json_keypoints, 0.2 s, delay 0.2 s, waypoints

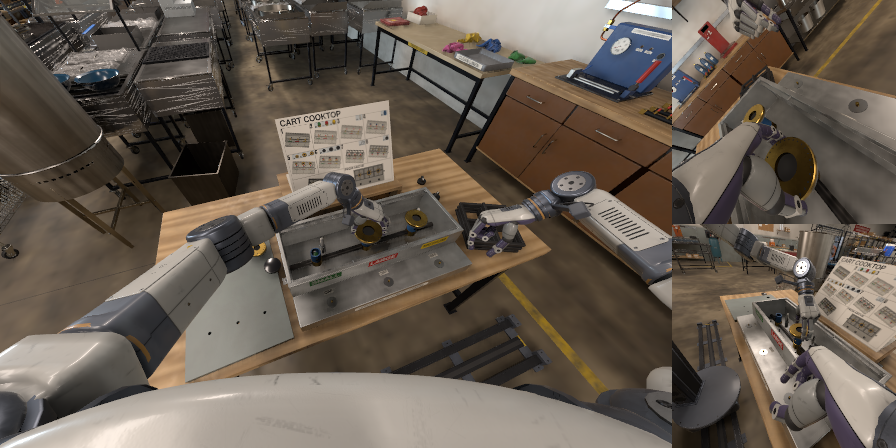R 442 -390 1011, -44 23 -87, 46 89 0, 17, tips 15 24 124, 15 70 125, 6 43 74, -10 40 66, -21 39 59. L 576 -110 911, 1 2 -100, -5 100 2, 88, tips 15 3 124, 24 -100 125, 6 -100 125, -10 -43 56, -22 -42 51. Base. Head 0 52. Camera 126 0 1524, 62 0 -79, 0 -100 0
{"right": {"points": [494.9, -417.2, 1115.4, 433.3, -406.2, 1011.4, 450.5, -373.1, 1011.3], "thumb": [14.9, 24.2, 124.2], "index": [15.0, 69.5, 125.2], "middle": [6.2, 43.5, 73.9], "ring": [-10.0, 40.4, 65.8], "little": [-21.0, 39.3, 59.3]}, "left": {"points": [574.8, -112.3, 1031.0, 573.2, -56.0, 912.0, 579.0, -163.9, 910.0], "thumb": [15.1, 3.2, 124.3], "index": [24.0, -100.1, 125.2], "middle": [6.4, -99.8, 125.3], "ring": [-10.0, -43.0, 55.9], "little": [-21.7, -41.6, 50.7]}, "base": [0.0, 0.0, 0.000], "head": [-0.001, 0.907]}

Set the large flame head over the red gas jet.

{"right": {"points": [493.6, -416.5, 1116.5, 432.6, -405.9, 1012.0, 449.9, -372.6, 1012.1], "thumb": [14.7, 24.3, 124.2], "index": [14.9, 68.5, 125.4], "middle": [6.1, 43.6, 74.2], "ring": [-10.1, 40.5, 65.8], "little": [-21.2, 39.3, 58.5]}, "left": {"points": [574.4, -112.0, 1022.2, 573.3, -62.7, 903.0, 578.4, -156.9, 901.4], "thumb": [15.9, -22.7, 124.8], "index": [23.0, -87.0, 127.2], "middle": [6.4, -89.4, 125.2], "ring": [-10.3, -42.4, 56.2], "little": [-21.0, -41.1, 51.6]}, "base": [0.6, 0.1, 0.000]}
